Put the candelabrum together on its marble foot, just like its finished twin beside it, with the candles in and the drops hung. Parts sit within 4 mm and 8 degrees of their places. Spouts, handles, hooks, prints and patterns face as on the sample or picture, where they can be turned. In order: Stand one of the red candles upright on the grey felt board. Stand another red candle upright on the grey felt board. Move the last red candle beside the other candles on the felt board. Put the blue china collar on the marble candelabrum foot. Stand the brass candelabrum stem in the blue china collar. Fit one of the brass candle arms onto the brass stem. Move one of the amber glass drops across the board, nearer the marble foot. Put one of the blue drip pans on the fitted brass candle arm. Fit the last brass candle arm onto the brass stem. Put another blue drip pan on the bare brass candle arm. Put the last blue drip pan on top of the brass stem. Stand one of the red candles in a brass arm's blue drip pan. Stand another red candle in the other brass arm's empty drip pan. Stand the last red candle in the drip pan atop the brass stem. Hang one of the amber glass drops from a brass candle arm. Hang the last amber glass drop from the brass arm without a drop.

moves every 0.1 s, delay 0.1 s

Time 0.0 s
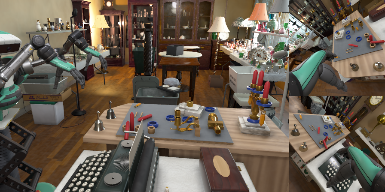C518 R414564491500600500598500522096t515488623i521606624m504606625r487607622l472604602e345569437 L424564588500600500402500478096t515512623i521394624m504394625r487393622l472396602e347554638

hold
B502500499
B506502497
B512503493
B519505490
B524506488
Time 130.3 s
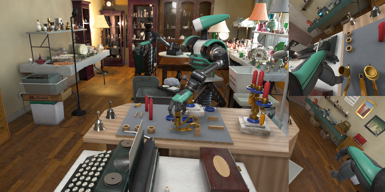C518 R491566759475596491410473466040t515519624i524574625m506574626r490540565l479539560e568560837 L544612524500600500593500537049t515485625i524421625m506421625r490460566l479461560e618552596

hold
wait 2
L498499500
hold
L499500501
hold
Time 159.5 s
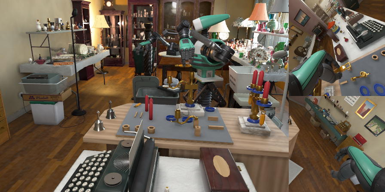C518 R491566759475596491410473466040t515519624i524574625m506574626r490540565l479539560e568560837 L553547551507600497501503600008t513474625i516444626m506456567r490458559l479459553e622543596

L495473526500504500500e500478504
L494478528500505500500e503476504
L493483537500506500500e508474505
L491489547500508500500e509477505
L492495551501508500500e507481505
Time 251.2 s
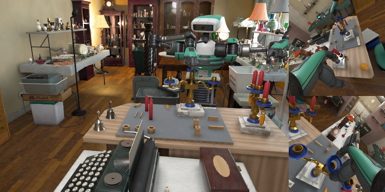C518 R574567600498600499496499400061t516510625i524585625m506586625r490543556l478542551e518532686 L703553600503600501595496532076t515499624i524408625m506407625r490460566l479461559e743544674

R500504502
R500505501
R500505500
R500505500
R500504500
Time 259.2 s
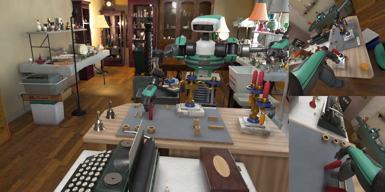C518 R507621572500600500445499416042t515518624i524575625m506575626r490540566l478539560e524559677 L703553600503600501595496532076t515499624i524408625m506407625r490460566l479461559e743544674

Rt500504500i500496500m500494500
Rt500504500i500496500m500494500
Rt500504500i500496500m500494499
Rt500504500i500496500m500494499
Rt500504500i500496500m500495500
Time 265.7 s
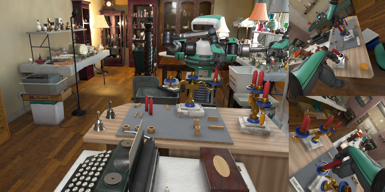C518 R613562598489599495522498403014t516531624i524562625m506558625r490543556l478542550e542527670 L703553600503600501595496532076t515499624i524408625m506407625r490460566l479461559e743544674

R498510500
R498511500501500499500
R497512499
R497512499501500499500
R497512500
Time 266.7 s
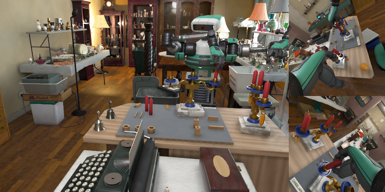C518 R613565598490599496522498403014t515531624i524562625m506558624r490543556l478542550e541529670 L703554600503600501595496532076t515499624i524408625m506407625r490460566l479461559e743544674

hold
R497498500501501499500
R494496500
R493495500500500498500
R494496501500500498500
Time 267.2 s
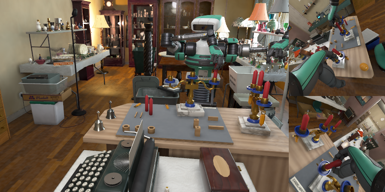C518 R611564598491600497521498402014t515531624i524562625m506558624r490543556l478542550e540529670 L703553600503600501595496532076t515499624i524408625m506407625r490460566l479461559e743544674

R497497500
R499498500
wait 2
Rt504516496i499496499m500491497
Rt522527492i501515502m501504502r500496504l500499501
Rt539540482i503549495m501541506r500497531l502496513
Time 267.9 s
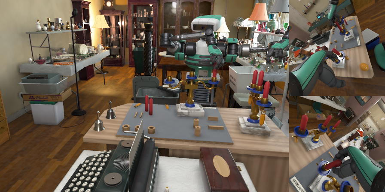C518 R610563598493600497521498402014t515531624i524563625m506558625r490543556l478542550e538529671 L703553600503600501595496532076t515499624i524408625m506407625r490460566l479461559e743544674

Rt541550469i503569478m501574493r496529561l497509543
Rt524547459i500554475m498580476r491586548l486550550
Rt499537465i499528481m497546477r493603507l478583518
Rt494522478i499509492m498517487l485569490
Rt495509492i500506493m499507493l495529486
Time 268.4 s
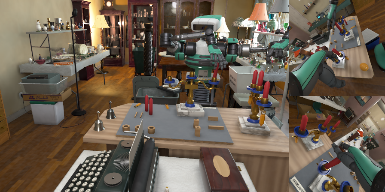C518 R610563598493600497521498402032t563595582i527637604m505645611r482618617l464588605e538529671 L703553600503600501595496532076t515499624i524408625m506407625r490460566l479461559e743544674

Rt498503498m500506493r500506493l501508493
R501500498498501499500t498500501l501504496
R504500494494502498500t498500501
R507501490490503497500
R509503486486504496500
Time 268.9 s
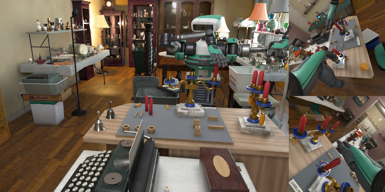C518 R611563597494600493520494402029t556604574i527643597m505653602r482645597l460622586e538529671 L703553600503600501595496532076t515499624i524408625m506407625r490460566l479461559e743544674

R509506485484505495500
R509509485484505495500
R509511486485505495500e503508496
R508514487486505496500e504507496
R507513489488504497500
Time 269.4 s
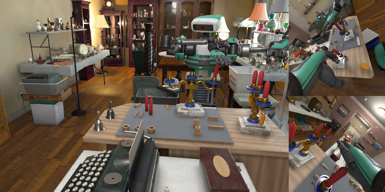C518 R616566588500594466509466406029t555604574i527643597m505653602r482645597l460623585e539533670 L703553600504600501595496532076t515499624i524408625m506407625r490460566l479461559e743544674

R505511492491503497500
R503508495494501498500
hold
hold
hold
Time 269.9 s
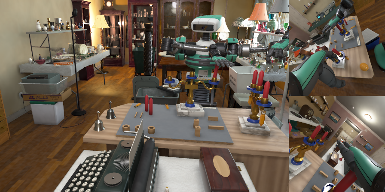C518 R618571583502588452504452412029t555604574i527643597m505653602r482645597l460623585e540537668 L703553600503600501595496532076t515499624i524408625m506407625r490460566l479461559e743544674

R500502501
R500505502500501500500
R500507502
R500506501
R500506501
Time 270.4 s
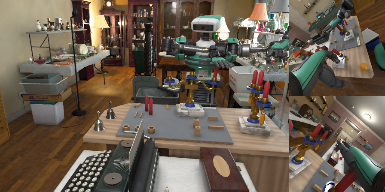C518 R618573584502588452503452412029t555604574i527643597m505653602r482645597l460623585e541538668 L703553600503600501595496532076t515499624i524408625m506407625r490460566l479461559e743544674

R500507501
R500508501
R500509501
R500509501
R501510501
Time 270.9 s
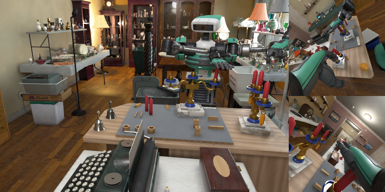C518 R619576585501588453503453412029t555604574i527643597m505653602r482645597l460623585e541539667 L703553600503600501595496532076t515499624i524408625m506407625r490460566l479461559e743544674

R503511500
R504511499500500499500
R504511498
R504511499
R504512499
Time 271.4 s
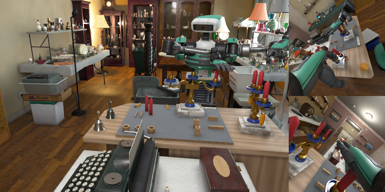C518 R621578585501589454503454411029t555604574i527643597m505653602r482645597l460623585e542540666 L703553600503600501595496532076t515499624i524408625m506407625r490460566l479461559e743544674

R503513499
R503514499
hold
hold
hold
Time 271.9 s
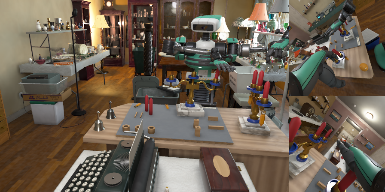C518 R622578585501589455503455411029t555604574i527643597m505653602r482645597l460623585e543540666 L703553600504600501595496532076t515499624i524408625m506407625r490460566l479461559e743544674

hold
R501516498
R501518498e500507499
R501518498e500507499
R500518497e500506499
Re499509499
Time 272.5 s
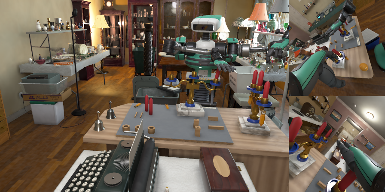C518 R622579585501589455504455411029t555604574i527643597m505653602r482645597l460623585e544540666 L703553600503600501595497533076t515499624i524408625m506407625r490460566l479461559e743544674

hold
hold
R496512497
R493507498
R492502498
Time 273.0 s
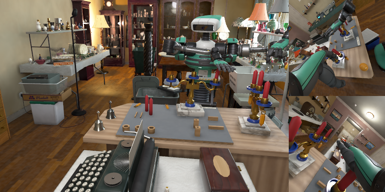C518 R621578585501589455504455411029t555604574i527643597m505653602r482645597l460623585e543540666 L703553600503600501595497532076t515499624i524408625m506407625r490460566l479461559e743544674

R492498498
R492494499
R492490500
R493487500e495492504
R496486501
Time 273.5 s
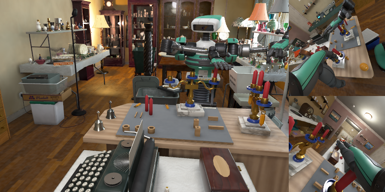C518 R617575585502588453503453412029t555604574i527643597m505653602r482645597l460623585e540539668 L703553600503600501595496532076t515499624i524408625m506407625r490460566l479461559e743544674

R499486501
R500487500
R500491499
hold
hold
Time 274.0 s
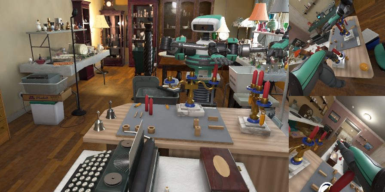C518 R617569585502588453503453412029t555604574i527643597m505653602r482645597l460623585e539536669 L703553600503600501595496532076t515499624i524408625m506407625r490460566l479461559e743544674

R487494501501500500500
R474488501503499501500
R463484501505498501500
R455484502506498501500e471492522
R450488502506498501500e469495525
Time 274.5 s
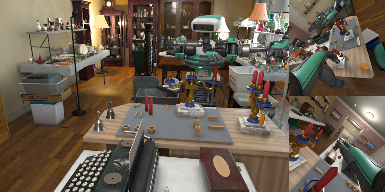C518 R604564586502591458505458410029t555604574i527643597m505653602r482645597l460623585e532534673 L703553600503600501595497532076t515499624i524408625m506407625r490460566l479461559e743544674

R449493502507498501500e471499525
R449501502507498500500e474502524
R450510502507498500500
R452517502507498501500
R453522501506498501500
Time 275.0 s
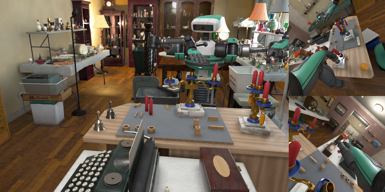C518 R577564587502595469509469405029t555604574i527643597m505653602r482645597l460623585e517534686 L703553600503600501595497532076t515499624i524408625m506407625r490460566l479461559e743544674

R454525501506498501500
R455526502506498501500
R456526502506498501500e489509515
R456525502506498501500e491507514
R455525502506498501500e493508511
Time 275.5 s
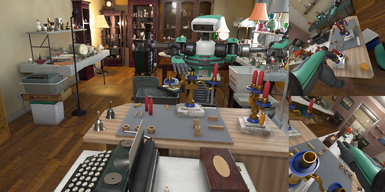C518 R552578589502598480514480403029t555604574i527643597m505653602r482645597l460623585e508541696 L703553600503600501595496532076t515499624i524408625m506407625r490460566l479461559e743544674

R455527502507498501500
R455525501506498500500
R456526501506498501500
R456525502506498501500
R458524502505498501500
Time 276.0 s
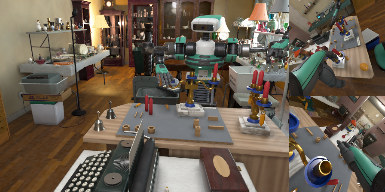C518 R527592590501600492518492402029t555604574i527643597m505653602r482645597l460623585e505547700 L703553600504600501595496532076t515499624i524408625m506407625r490460566l479461559e743544674

R462522502505498501500
R468519501504498501500
R476513500503499501500e503502495
R483509501
R492504501501500500500
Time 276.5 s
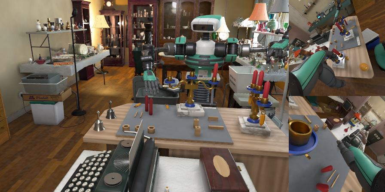C518 R509603591500600500521500402029t555604574i527643597m505653602r482645597l460623585e506551698 L703553600504600501595496532076t515499624i524408625m506407625r490460566l479461559e743544674

hold
hold
hold
R500500500t503498501i500499502m500500501
Rt518482511i499492509m500494507r500491508l500499502
Rt522454529i498478520m501479516r502451523l502481514
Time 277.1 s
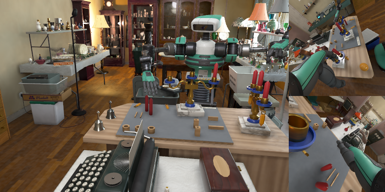C518 R508603591501600500521500402031t558602575i527643598m505653602r482644598l460623585e506551698 L703553600503600501595496532076t515499624i524408625m506407625r490460566l479461559e743544674

Rt501426543i497469523m501469519r506409504l511438514
Rt458412539i498477515m501467513r507413463l517422484
Rt444431521m501475507r505450452l513445461
Rt459461504i500492503m501485503r502487469l511480466
Rt479483497l504499485
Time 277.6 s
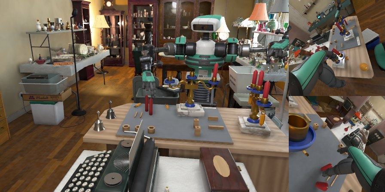C518 R508603592501600500521500402095t530500626i524609623m506610624r490540575l477540570e506551698 L703553600503600501595496532076t515499624i524408625m506407625r490460566l479461559e743544674

Rt491492498r500500494l502500494
R500503499t494505500i500496500m500494500r500501495l501500496
R500508498500499501500t497513501i500492500m500489500
R500511498i500492499m500488500l500500499
R500510498t500508500m500488500
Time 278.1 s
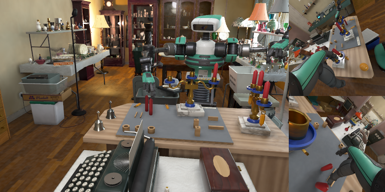C518 R508606591500600500522500402084t515498625i523595627m507598625r490540566l479539560e507552697 L703553600503600501595496532076t515499624i524408625m506407625r490460566l479461559e743544674

R500506499i500493499m500488500
Rt500503498i500488500m500488500
Rt500508499i500488500m500488500
Rt500512500i500490500m500495500
R500500500t500511500i500495500m500495500
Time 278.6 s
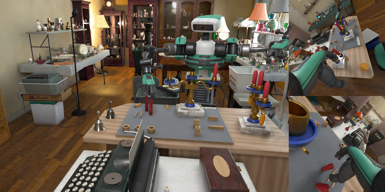C518 R508608591500600500522500402056t515509624i523580625m506579625r490540566l479539560e507553696 L703553600503600501595496532076t515499624i524408625m506407625r490460566l479461559e743544674

Rt500502500i500499500m500498500
Rt500507499i500496499m500493499r500500498l500500498
R500500500t500502500i500499500m500499500r499500500l500499500
Rt500506500i500497500m500498500r500501500l500500499
Rt500500501i500501501m500502501r500500501l500500501
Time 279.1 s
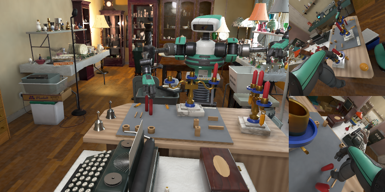C518 R508608590500600500522500402041t515519624i523575625m506574625r490540565l479539559e507553696 L703553600503600501595496532076t515499624i524408625m506407625r490460566l479461559e743544674

hold
Rt500498500m500501500
R500501500
R500508500499500500500
R500516500
R500520500499500501500
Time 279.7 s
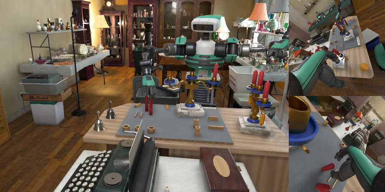C518 R508611590500600500522500402042t515518624i523575626m506575625r490540566l478539560e507554696 L703553600503600501595496532076t515499624i524408625m506407625r490460566l479461559e743544674

R500521500
R500520500499500500500
R500517500
R500509500
R500503501
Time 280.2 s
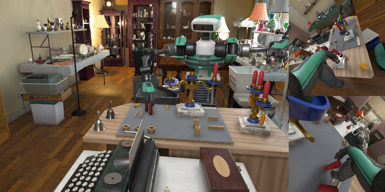C518 R508621590499600499522499402042t515518624i523575626m506575625r490540566l478539560e508558696 L703553600503600501595496532076t515499624i524408625m506407625r490460566l479461559e743544674

hold
hold
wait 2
Rt500505500i500493499m500495500
hold
Rt500505500i500494500m500495500
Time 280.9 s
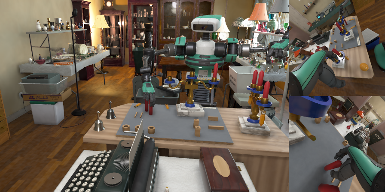C518 R508621590499600499522499402037t515521624i523572625m506573625r490540566l478539560e508559696 L703553600503600501595496532076t515499624i524408625m506407625r490460566l479461559e743544674

Rt500504500i500496500m500495500
Rt500504500i500496500m500495500
Rt500504500i500495500m500495500
Rt500504500i500496500m500495500
Rt500504500i500495500m500495500
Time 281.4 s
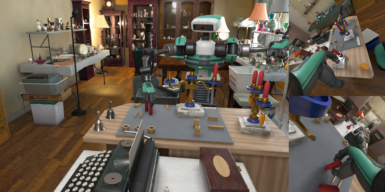C518 R508621590499600499522499402023t515527624i523564625m506565625r490540566l478539560e508559696 L703553600503600501595496532076t515499624i524408625m506407625r490460566l479461559e743544674

Rt500505500i500495500m500495500
Rt500499500i501500500m500495500
Rt500502500i500498500m500499500
Rt501510497i499495498m500497498r500500499l501500499
Rt501517495i498492497m499495497r500500497l501500497
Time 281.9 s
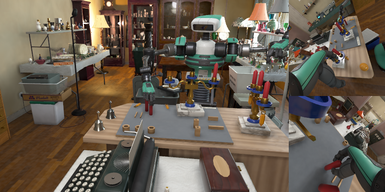C518 R508621590499600498522499402018t515528625i524561626m507560626r490540566l478539560e508559696 L703553600503600501595496532076t515499624i524408625m506407625r490460566l479461559e743544674

Rt501517495m499494497
Rt501515496i499492498r500500497l501500497
Rr500500497
Ri499491497r500500497l501500498
Rm500494497r500500497l500500498
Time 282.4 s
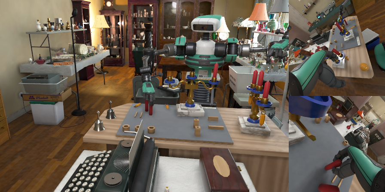C518 R508621590499600499522499402015t515530624i524561626m506560625r490540561l479539556e508559696 L703553600503600501595496532076t515499624i524408625m506407625r490460566l479461559e743544674

hold
R500495500r500501497l500501498
R500487500
R500480500e498489501
R500478500t502516496m500494498r500501499l500501499
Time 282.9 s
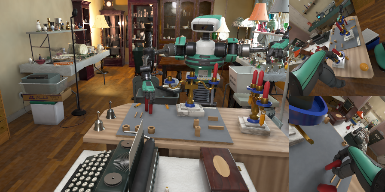C518 R508618590499600498522499402015t515530624i524561625m506559625r490540558l479540553e507558696 L703553600504600501595496532076t515499624i524408625m506407625r490460566l479461559e743544674

R501475500
R502472501
R505465502t502515495r499501499l500501499
R509457504500500499500
R513450506
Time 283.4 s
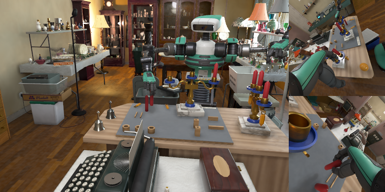C518 R510602591499600498522498402015t515530624i524561625m506560625r490542557l478542551e506552698 L703553600504600501595496532076t515499624i524408625m506407625r490460566l479461559e743544674

R514448506501500499500e499480505
R514447506501500499500t502516495i498491497m500493497r500501499e500479502
R514447505t502518494i498490496m500492496e502482502
R515448506500500498500t503519493i498489496e503481499
R516449507t503519494
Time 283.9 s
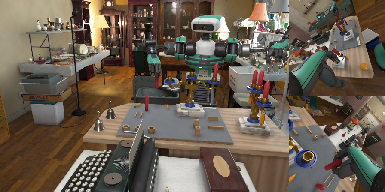C518 R518573594501600498522498402015t515530624i524561625m507559625r490543556l478542551e506542700 L703553600503600501595496532076t515499624i524408625m506407625r490460566l479461559e743544674

R520452509i498489497
R528457511501500499500
R533471514501500498500
R534488515t502520493m499492496
R527503513
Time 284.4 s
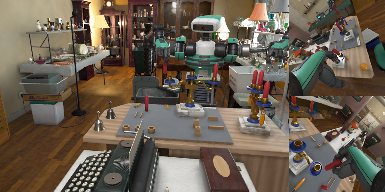C518 R532552600504600499522498402015t515530624i524561626m507559625r490543556l478542551e507534700 L703553600503600501595496532076t515499624i524408625m506407625r490460566l479461559e743544674

R516512507
R506513503i497488496
R502507501500500499500
hold
hold
